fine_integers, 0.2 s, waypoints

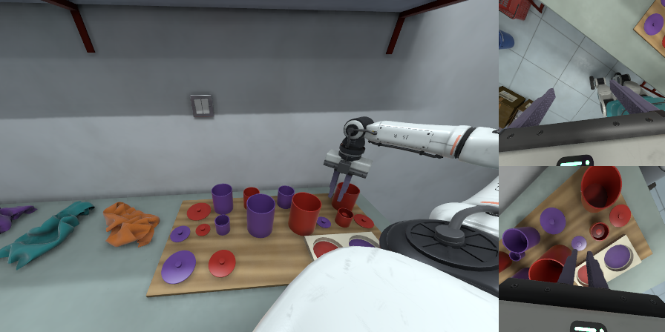R 217 -635 166, 0 0 -100, -100 -4 0, 21. L 330 300 411, 0 0 -100, 0 -100 0, 128. Base. Head -47 31. Camera 131 -66 580, 58 -63 -51, -74 -68 0
21665,-63502,16559,22614,-21752,9,2116,32993,29961,41113,-31409,2,2,12800,0,0,0,-8265,5393

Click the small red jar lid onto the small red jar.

25432,-59628,16859,22652,-21778,-24,2116,33020,29934,41146,-31418,1,2,12800,-27,1,-2,-8261,5396
